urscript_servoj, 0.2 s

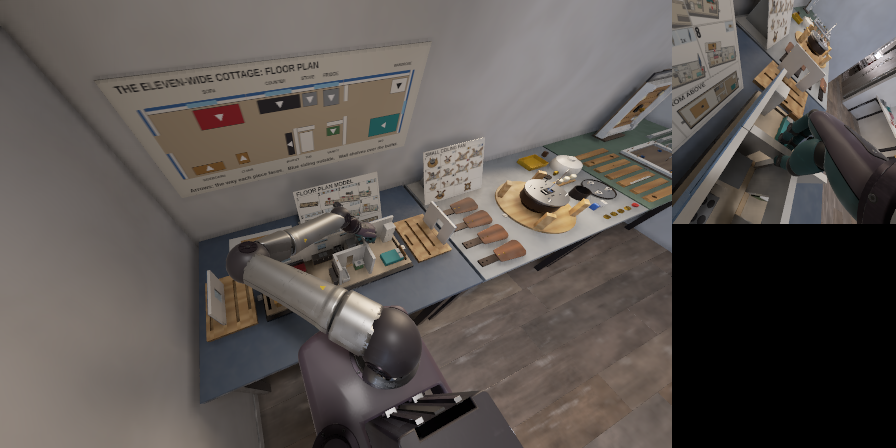R joints -40 91 -69 102 67 40 43, 480 -183 141, -6 -1 -100, 1 -100 1, 7, tips 13 34 126, 22 56 126, 3 56 126, -10 40 66, -21 39 60. Torso joints 881. Base. Camera 13 128 942, 58 -23 -78, -36 -93 0
servoj([-0.6972, 1.5932, -1.1991, 1.7796, 1.1611, 0.6919, 0.7508])
rq_move(237)
set_thumb([0.013, 0.034, 0.126])
set_index([0.022, 0.056, 0.126])
set_middle([0.003, 0.056, 0.126])
set_ring([-0.010, 0.040, 0.066])
set_little([-0.021, 0.039, 0.060])
set_torso([0.881])
set_base([0.000, 0.000, 0.0000])

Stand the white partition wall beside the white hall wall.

servoj([-0.6991, 1.5947, -1.1999, 1.7771, 1.1599, 0.6941, 0.7550])
rq_move(232)
set_thumb([0.013, 0.032, 0.126])
set_index([0.022, 0.058, 0.126])
set_middle([0.002, 0.058, 0.126])
set_base([0.000, 0.000, 0.0001])
